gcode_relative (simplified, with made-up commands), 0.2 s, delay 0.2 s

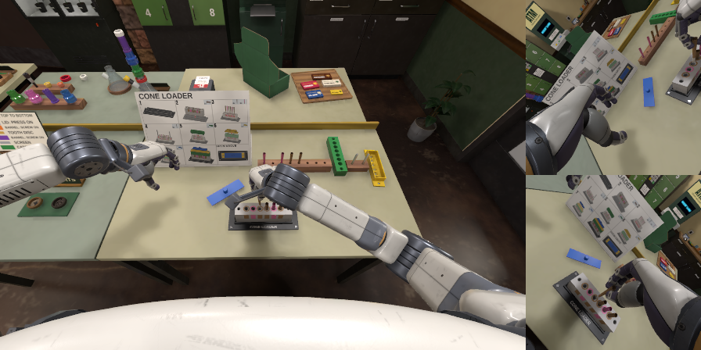R 435 10 161, 1 1 -100, 94 35 1, 0, tips 15 41 125, 24 58 126, 7 53 125, -10 41 62, -21 40 56. L 464 268 215, 0 0 -100, -91 41 0, 59, tips 15 -9 124, 24 -84 126, 6 -84 125, -10 -40 66, -22 -39 60. Base. Head 0 55. Camera 122 0 706, 57 0 -82, 0 -100 0

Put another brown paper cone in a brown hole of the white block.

T1 G91 G1 X-0.1 Y-0.1 Z-7.3 A0.3 B-0.3 C0.0 S0.0
T2 G91 G1 X0.0 Y0.0 Z0.0 A0.0 B0.0 C0.0 S59.9
